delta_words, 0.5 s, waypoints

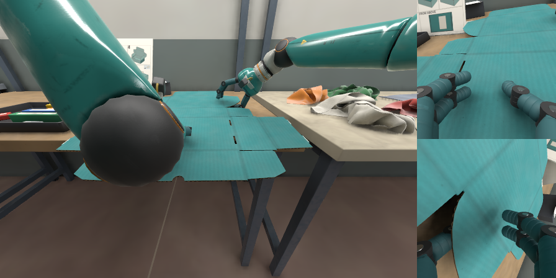R 65 124 543, -64 65 40, -57 -76 32, 40, tips 0 -29 145, 12 28 147, -12 28 147. L -109 136 314, -22 35 91, 97 19 16, 39, tips 0 29 146, 12 -28 146, -12 -28 147. Base. Head 0 28. Camera 963, 0 47 88, 100 0 0

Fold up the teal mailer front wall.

R left 3 up 25 near 18 tipaway 13 ccw 20 tipright 5 close 1t500501501i500500500m500501500 L down 22 away 2 tipaway 1 open 1t500501500i500500500m500500500 B500500500
